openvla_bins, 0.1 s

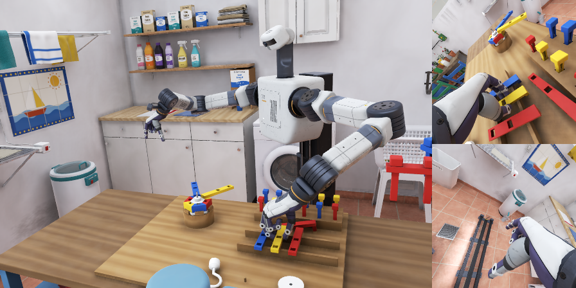R -300 -30 1688, 6 97 25, -80 -11 59, 72, tips 16 -12 123, 15 105 123, 6 43 75, -10 40 66, -22 39 59. L 175 251 960, 7 96 28, 93 4 -37, 16, tips 15 -31 124, 24 -62 125, 7 -61 125, -10 -40 63, -21 -40 56. Base. Camera 570, -8 -96 -28

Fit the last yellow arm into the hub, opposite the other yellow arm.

128 128 128 128 128 128 190 128 128 128 128 128 128 128 128 128 128 128 128 128 128 128 125 121 127 127 129 129 4 128 128 128 128 128 128 128 128 128 128 128 127 128 129 127 128 128 128
